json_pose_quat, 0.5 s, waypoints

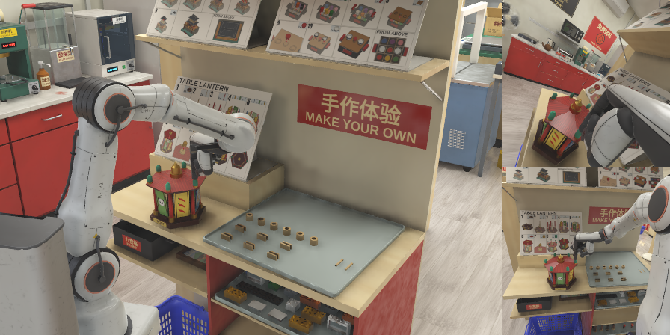R 596 -74 170, 19 29 -94, 74 58 33, 0, tips 30 62 114, 25 66 176, 9 62 106, -14 57 94, -31 55 85. Base. Camera -814 -572 831, 90 21 -39, 22 -97 0
{"arm": {"position": [0.596, -0.074, 0.170], "rotation": [0.023, 0.421, 0.890, 0.174], "gripper": 0.000, "thumb": [0.030, 0.062, 0.114], "index": [0.025, 0.066, 0.176], "middle": [0.009, 0.062, 0.106], "ring": [-0.014, 0.057, 0.094], "little": [-0.031, 0.055, 0.085]}, "base": [0.000, 0.000, 0.000]}

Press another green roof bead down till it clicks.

{"arm": {"position": [0.608, -0.074, 0.181], "rotation": [0.020, 0.420, 0.891, 0.169], "thumb": [0.030, 0.063, 0.114], "index": [0.024, 0.072, 0.178], "little": [-0.032, 0.055, 0.086]}, "base": [0.000, 0.000, 0.001]}
